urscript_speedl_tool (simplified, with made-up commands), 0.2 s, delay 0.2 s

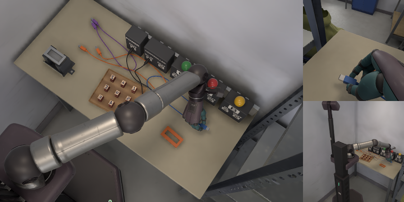R 213 1405 319, 41 88 -24, -51 0 -86, 3, tips 13 34 125, 16 60 126, 7 44 66, -10 41 59, -21 41 53. Camera 1461, 0 96 29, 100 0 0

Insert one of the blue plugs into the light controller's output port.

speedl(in_tool([-0.002, -0.003, -0.010, 0.02, 0.03, -0.06]), a=5)
rq_move(255)
set_thumb([0.000, 0.000, 0.000])
set_index([0.000, 0.000, 0.000])
set_middle([0.000, 0.000, 0.000])
set_ring([0.000, 0.000, 0.000])
set_little([0.000, 0.000, 0.000])
